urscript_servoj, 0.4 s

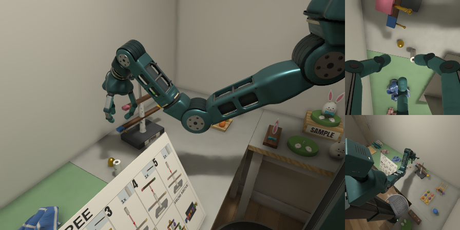R joints -28 49 90 -20 -99 -149, 588 240 219, 6 13 -99, -98 19 -4, 48, tips 0 -32 153, 28 16 152, -28 16 153. Torso joints 595. Base. Camera 32 612 617, 54 -66 -53, -77 -64 1
servoj([-0.4840, 0.8498, 1.5711, -0.3442, -1.7301, -2.5998])
rq_move(173)
set_thumb([0.000, -0.032, 0.153])
set_index([0.028, 0.016, 0.152])
set_middle([-0.028, 0.016, 0.153])
set_torso([0.595])
set_base([0.000, 0.000, 0.0000])

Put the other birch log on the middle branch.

servoj([-0.4525, 0.6565, 1.8468, 0.0853, -1.6116, -2.8108])
rq_move(172)
set_index([0.028, 0.016, 0.153])
set_base([0.000, 0.000, 0.0002])
